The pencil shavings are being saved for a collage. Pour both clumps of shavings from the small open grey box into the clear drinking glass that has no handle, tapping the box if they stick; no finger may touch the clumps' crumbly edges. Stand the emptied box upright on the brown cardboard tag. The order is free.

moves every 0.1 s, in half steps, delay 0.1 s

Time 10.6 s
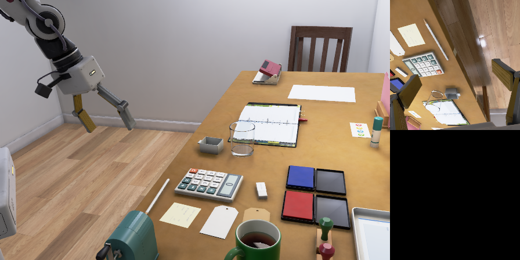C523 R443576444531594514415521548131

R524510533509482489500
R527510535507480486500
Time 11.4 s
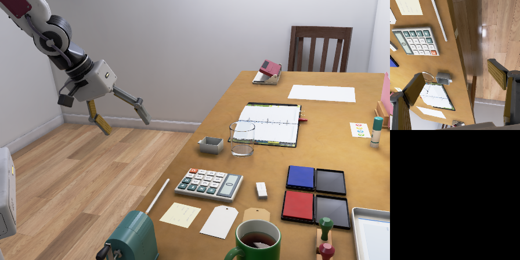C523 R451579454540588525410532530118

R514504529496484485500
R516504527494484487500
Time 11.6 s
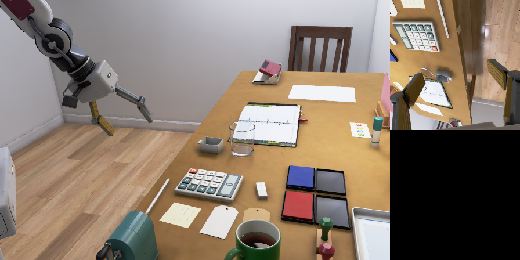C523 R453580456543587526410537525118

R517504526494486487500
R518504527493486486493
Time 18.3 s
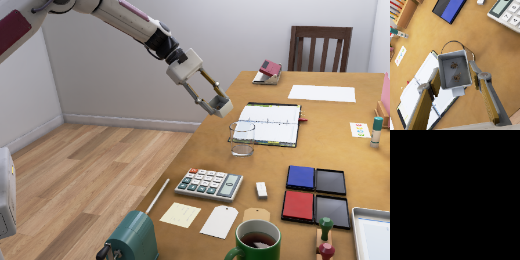C523 R513583499563573474426548454052

R555480493565566459500
R558494496565564459500
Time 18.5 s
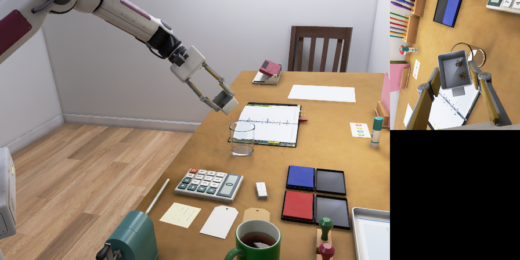C523 R517581498567570474426563479052

R559504494568562459500
R559512494567558461500
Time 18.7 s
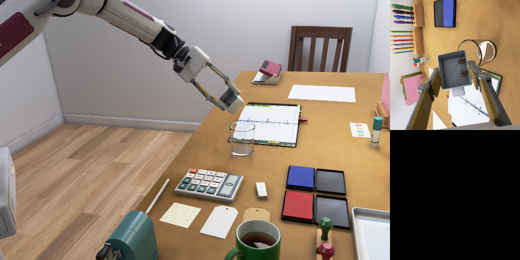C523 R522580498570567474432573505052

R555518493566554462500
R545520497558546467500
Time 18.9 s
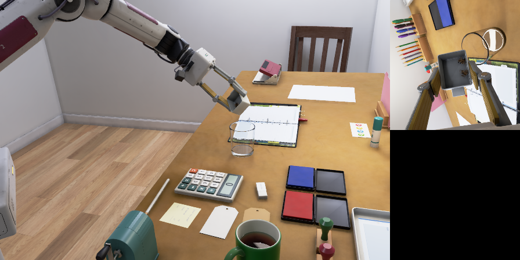C523 R527581497573564475443577530052

R535518497549536473500
R526514498535526480500
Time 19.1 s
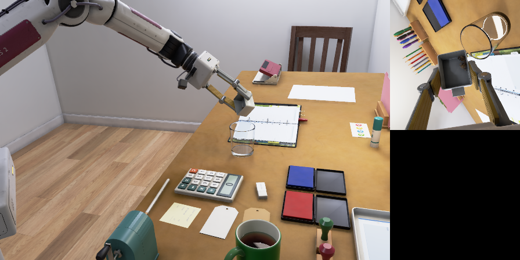C523 R531583497576561475456575549052

R517508497523516487500
R508506498513508492500
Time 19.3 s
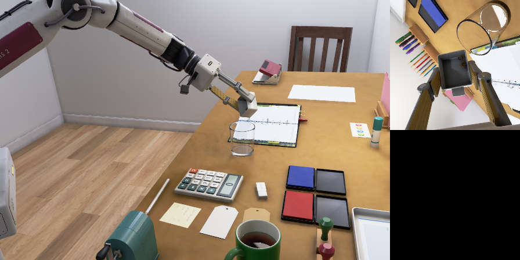C523 R533584497577559476464572559052

R504502498507504497500
hold
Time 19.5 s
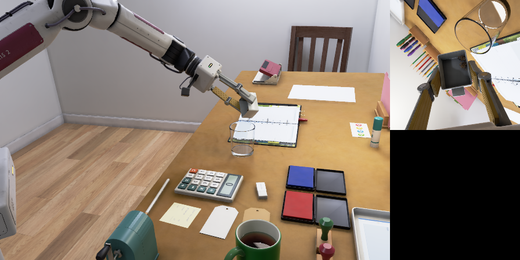C523 R534585496578558476467571563052

hold
hold
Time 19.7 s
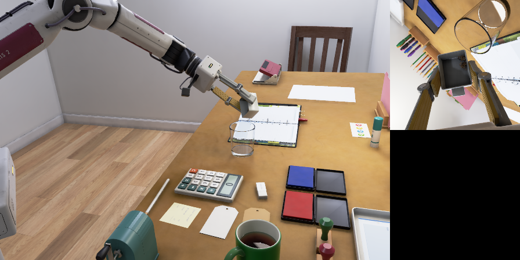C523 R534585496578558476467570563052

R500500500504504498500
R501500498511508495500
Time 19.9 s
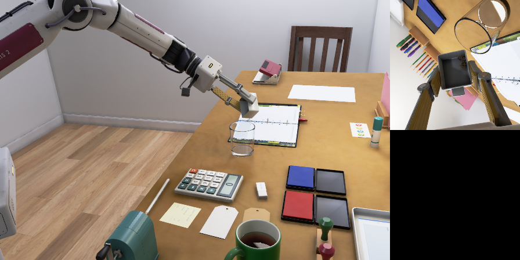C523 R534585496578558476467570563052

R501502496521516490500
R499504490530522487500
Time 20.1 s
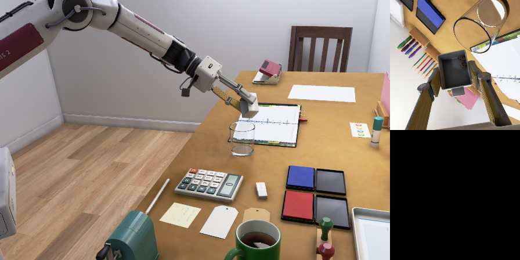C523 R534585496578558476470568567052

R497508486538528479500
R497510483544532474500
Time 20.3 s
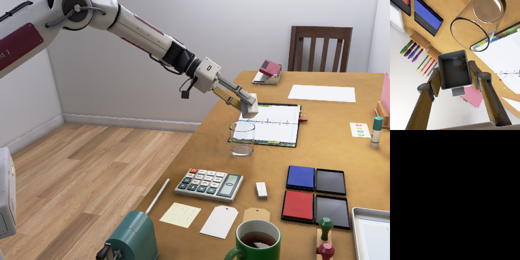C523 R534585496578557476475565572052

R494512484544532467500
R491512484543530464500
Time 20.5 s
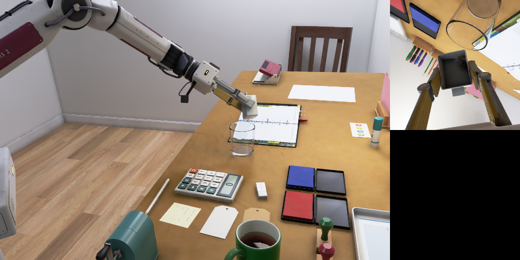C523 R534586494580554475486557581052

R487512487539526459500
R486508488535524451500
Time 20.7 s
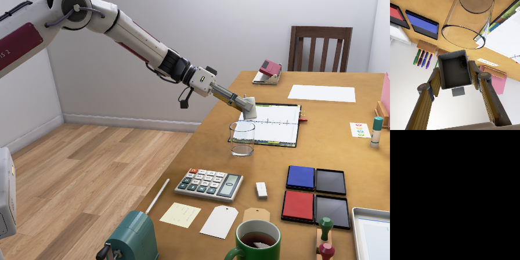C523 R533587493583549475499547588052

R484508492527518448500
R482508498518512445500
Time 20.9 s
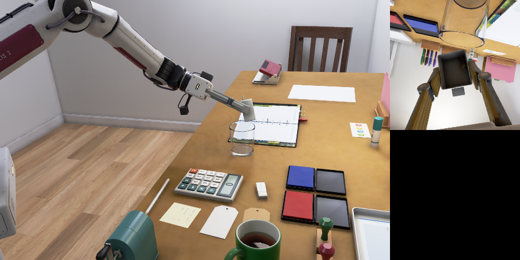C523 R532588491588538473514534593052

R481508499509506443500
R482508502502502443500
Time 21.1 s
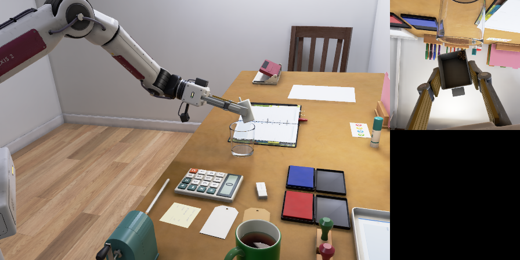C523 R530588491592526471522527594052

R483506503498500448500
R486506503496500456500
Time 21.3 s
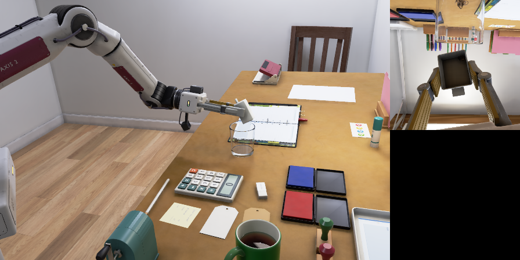C523 R529589491595511471526523594052

R490504501496500466500
R494504501497500476500
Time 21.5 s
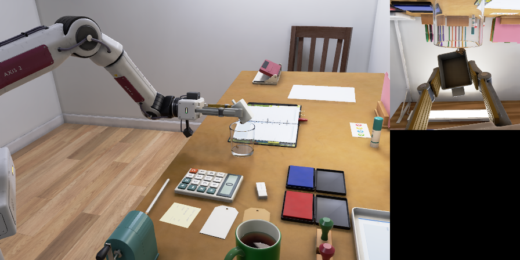C523 R528589491596502471528521593052

R497502501498500484500
hold
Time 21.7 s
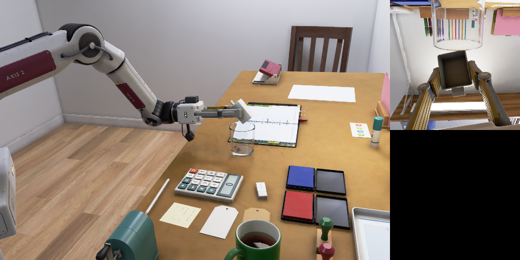C523 R527590492595492471530520593052

hold
R500500500
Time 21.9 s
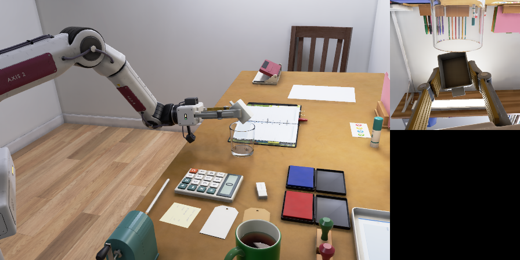C523 R527590491595491471531519593052

hold
hold
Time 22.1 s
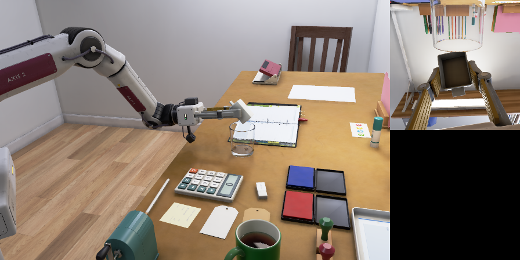C523 R527590491595490471531519593052

hold
R500498493494500506500
R500494486482500512500
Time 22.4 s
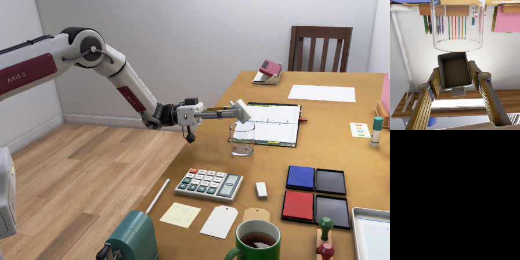C523 R527590491595490471531519593052

R501488469463500523500
R499484454445500536500
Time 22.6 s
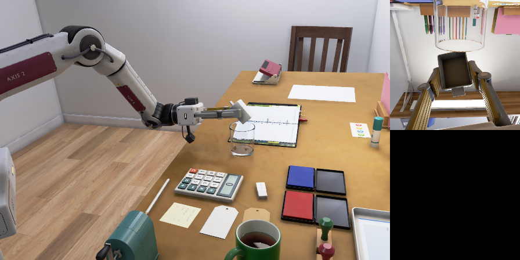C523 R527590491595491471531522593052

R500482435427500545500
R499482422414498553500
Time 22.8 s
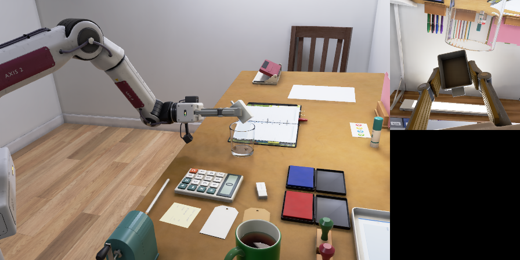C523 R527588488596496472527538588052

R500486413409494557500
R499488408407490561500
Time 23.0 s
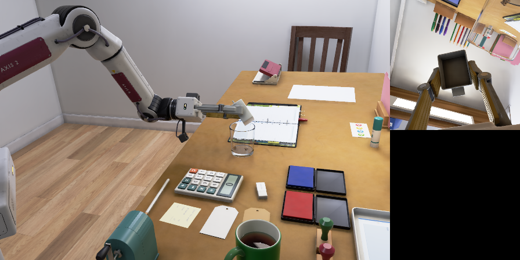C523 R527587482596503473520561576052

R499492408410486560500
R497496407412482559500
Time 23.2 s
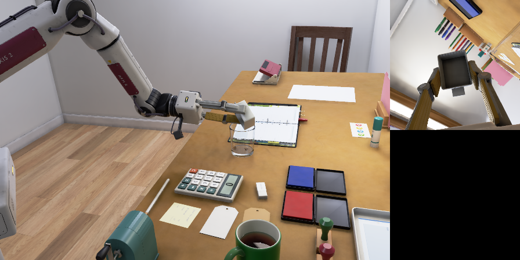C523 R527586474595512473506582558052

R497500407415478559500
R499502408421472558500
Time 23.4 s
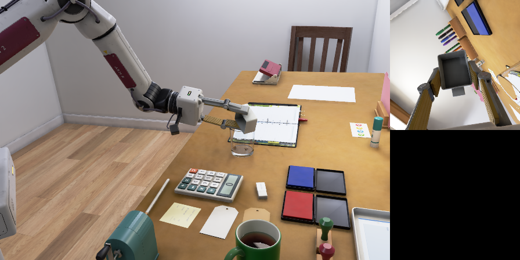C523 R527585466594522473488593535052

R498506410425470556500
R497508411428466553500
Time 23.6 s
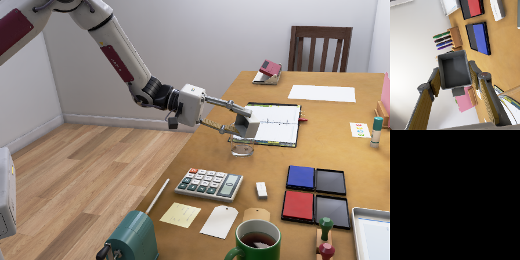C523 R526585461592529473475595517052

R497512411431462553500
R497514411434458552500
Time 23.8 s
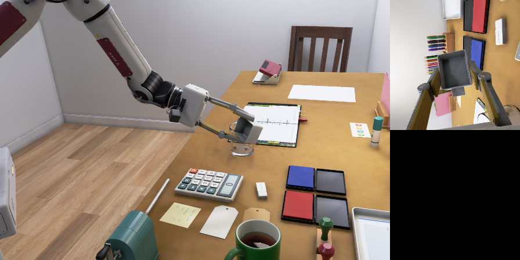C523 R526586453589538474460591494052

R498518412438456550500
R499520415442452548500
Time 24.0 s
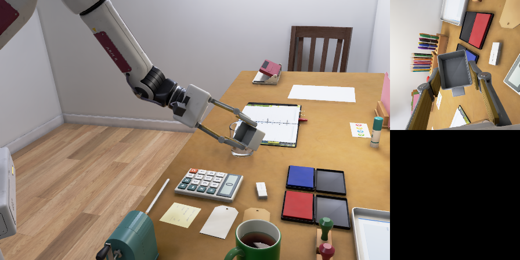C523 R526587444584548476446577467052

R498524417444452544500
R498530417446448541500
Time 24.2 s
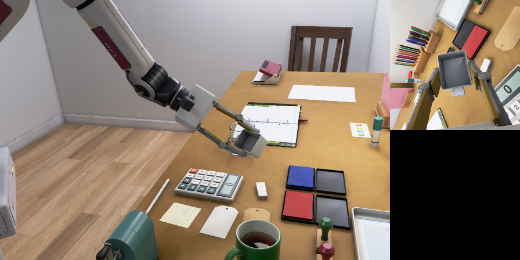C523 R526589437580556478442562447052

R497534418450446539500
R497538418453446538500
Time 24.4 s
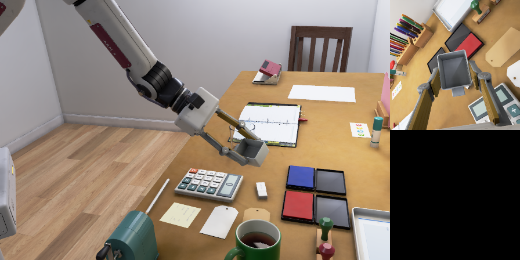C523 R526591430576562480444546430052

R497552414456446538500
R499570408458448537500
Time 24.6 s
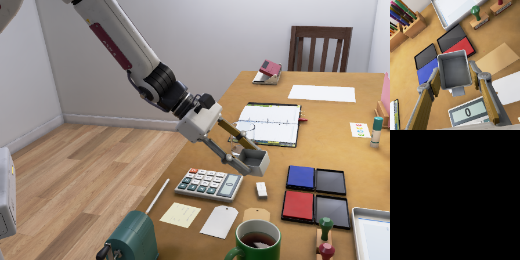C523 R525594423572568483452529417052

R497590414466460533500
R496600430477472528500
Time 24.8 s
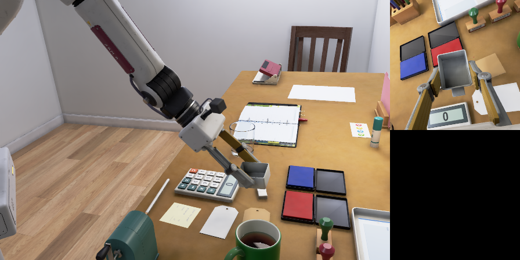C523 R525599416566573485463514408052

R497588455
R498568474494494508500
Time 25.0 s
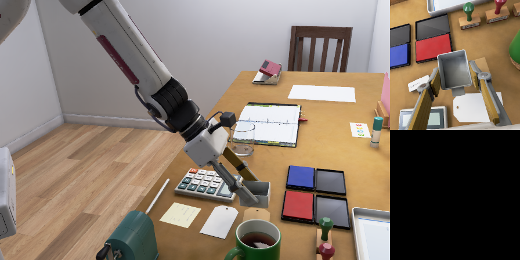C523 R525607409561578485472504404052

R499544490
R501526496
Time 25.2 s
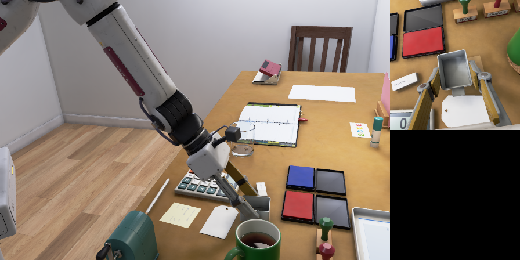C523 R525614406559579485474501403052

R499514497
hold
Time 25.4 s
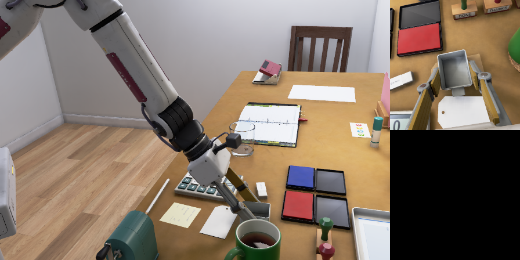C523 R525616406559580485474500403052

hold
hold
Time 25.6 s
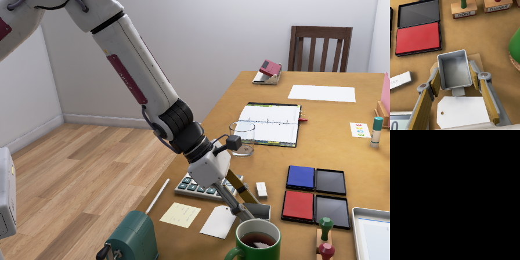C523 R525617406559579485474500403052

R500500500500500500524
hold
hold
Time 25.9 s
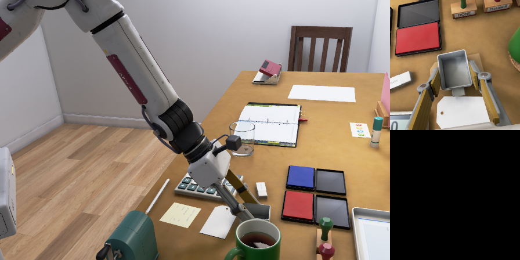C523 R525617406559579484474500403052

hold
hold
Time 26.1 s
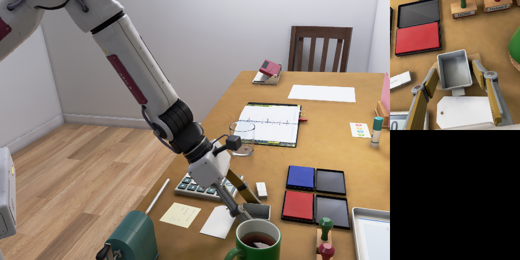C523 R525617406559579484474500403076

hold
R500500500500500500515
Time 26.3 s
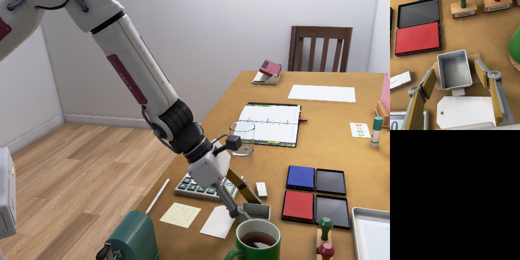C523 R525617406559579484474500403076

R497494501
R492484502
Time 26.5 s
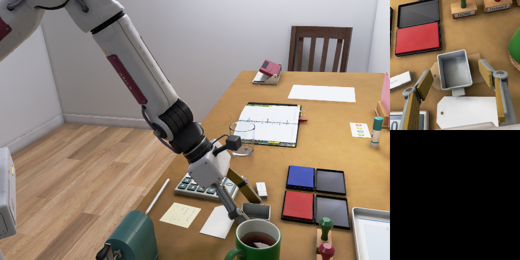C523 R525617406559579484474500403089

R479464506
R470444509
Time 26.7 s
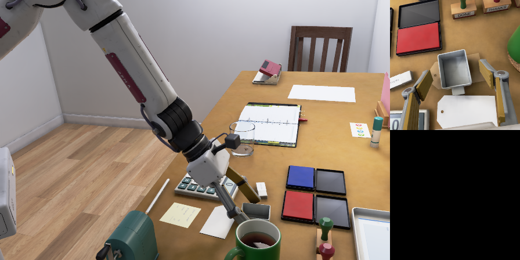C523 R524616406559579484474500403091

R459424511
R453410512
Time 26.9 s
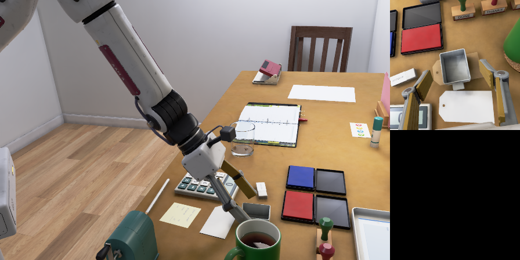C523 R521611407559579484474500403091

R452408511
R456418512
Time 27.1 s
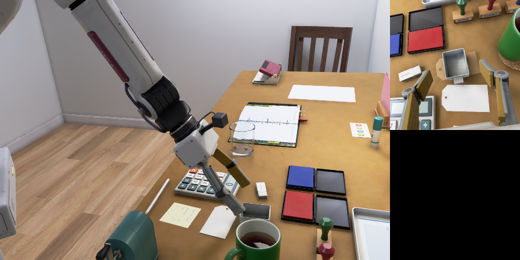C523 R518605407559579485474500403091

R466438508
R477458506
